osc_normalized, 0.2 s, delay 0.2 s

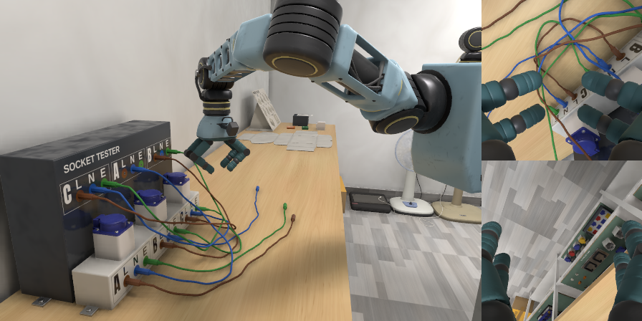R 345 -249 276, 0 0 -100, 0 100 0, 112, tips 19 -66 131, 19 66 131, -19 66 131, -19 -66 131. L 263 527 183, -3 1 -100, -18 98 1, 31, tips 19 24 109, 19 -23 109, -19 -23 109, -19 23 109. Base. Camera -477 690 416, 93 -27 -26, -28 -96 0

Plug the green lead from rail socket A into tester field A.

[0.000, 0.000, 0.000, 0.000, 0.000, 0.000, -1.00, 0.000, 0.000, 0.000, 0.000, 0.000, 0.000, 0.000, 0.000, 0.000, 0.000, 0.000, 0.000, 0.177, -0.279, -0.083, 0.008, -0.002, -0.297, 0.44, 0.000, 0.000, 0.000, 0.000, 0.000, 0.000, 0.000, 0.000, 0.000, 0.000, 0.000, 0.000, 0.000, 0.000, 0.000]
